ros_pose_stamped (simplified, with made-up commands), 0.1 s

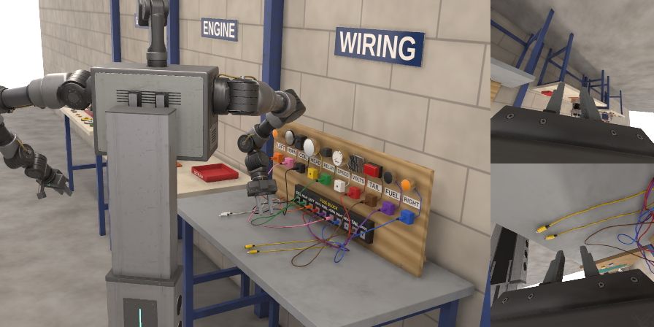R 351 -325 126, -57 -26 -78, 35 -94 5, 30. L 383 487 137, 69 -18 -71, 26 97 0, 30. Base. Camera -1596 -484 865, 95 12 -27, 13 -99 3
right_pose: {position: {x: 0.3515, y: -0.3246, z: 0.1260}, orientation: {x: 0.930, y: 0.160, z: -0.322, w: 0.082}}
right_gripper: {position: 0.0304}
left_pose: {position: {x: 0.3828, y: 0.4870, z: 0.1372}, orientation: {x: 0.119, y: 0.916, z: -0.049, w: 0.381}}
left_gripper: {position: 0.0297}
base: {forward: 0.0000, left: 0.0000, turn_left: 0.000}

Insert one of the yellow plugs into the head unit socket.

right_pose: {position: {x: 0.3361, y: -0.3167, z: 0.1190}, orientation: {x: 0.940, y: 0.074, z: -0.328, w: 0.052}}
left_pose: {position: {x: 0.3829, y: 0.4868, z: 0.1372}, orientation: {x: 0.119, y: 0.916, z: -0.049, w: 0.381}}
